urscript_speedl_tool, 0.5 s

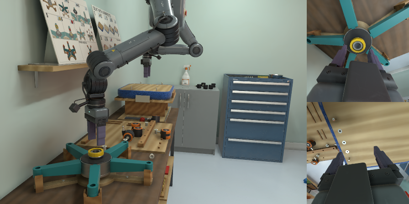R -42 163 1838, 0 100 0, 15 0 99, 94. L -203 321 896, 0 100 0, 61 0 -79, 65. Base. Camera 474, 1 19 98, 100 -3 0

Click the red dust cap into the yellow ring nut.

speedl(in_tool([0.000, 0.000, 0.000, 0.00, 0.00, 0.00]), a=5) # right
rq_move(0) # right
speedl(in_tool([0.000, 0.000, -0.001, 0.00, 0.00, 0.00]), a=5) # left
rq_move(77) # left
set_base([-0.091, -0.122, 0.000])
